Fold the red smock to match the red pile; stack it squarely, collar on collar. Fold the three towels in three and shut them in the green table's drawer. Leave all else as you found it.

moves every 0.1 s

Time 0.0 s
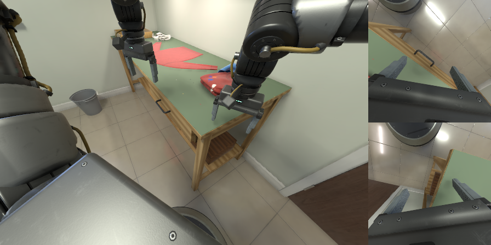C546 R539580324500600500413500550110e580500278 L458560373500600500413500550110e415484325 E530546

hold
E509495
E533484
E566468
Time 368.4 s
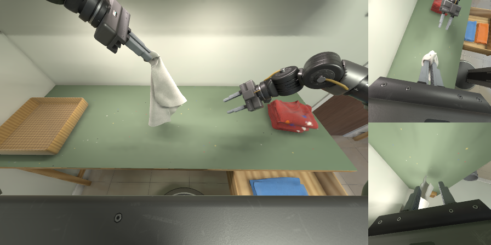C554 R546602345429570513524540412045e640556293 L473547345558579521508520402007e379507302 E500554

hold
hold
hold
hold
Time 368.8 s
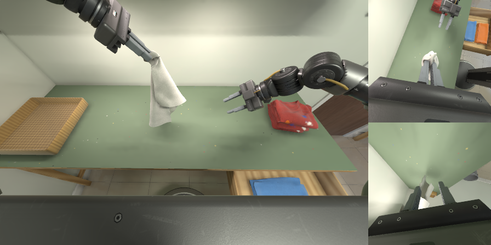C554 R546602345429570513524540412045e640556293 L473547345558579521508520402007e379507302 E500554

hold
hold
hold
hold
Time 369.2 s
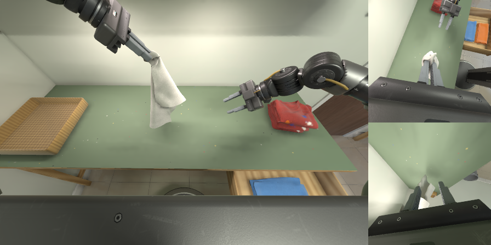C554 R546602345429570513524540412045e640556293 L473547345558579521508520402007e379507302 E500554

hold
hold
hold
hold
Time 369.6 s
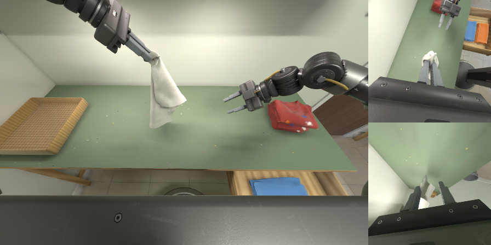C554 R546602345429570513524540412045e640556293 L473547345558579521508520402007e379507302 E500554

hold
hold
hold
hold
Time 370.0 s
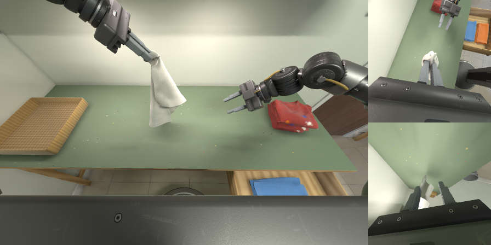C554 R546602345429570513524540412045e640556293 L473547345558579521508520402007e379507302 E500554

hold
hold
hold
hold
hold
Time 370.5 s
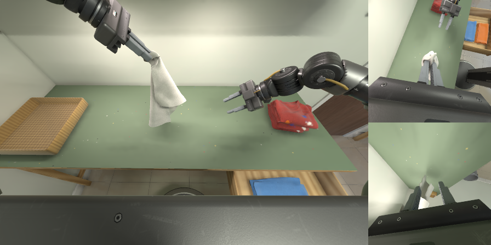C554 R546602345429570513524540412045e640556293 L473547345558579521508520402007e379507302 E500554

hold
hold
hold
hold
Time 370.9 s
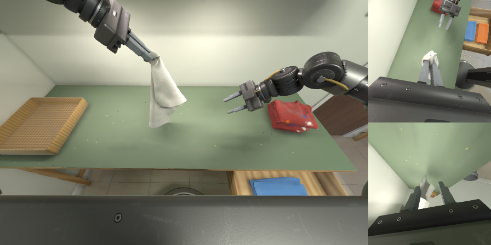C554 R546602345429570513524540412045e640556293 L473547345558579521508520402007e379507302 E500554

hold
hold
hold
hold
hold
